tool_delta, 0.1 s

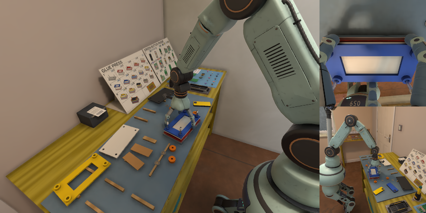R 78 518 606, 0 100 0, 93 0 36, 135, tips 0 -75 148, 64 35 148, -69 39 147. Base. Camera 575, -3 58 82, 100 5 0

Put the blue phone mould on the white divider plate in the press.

R500500500500500500507t500492499i507506498m496502499 B500500500
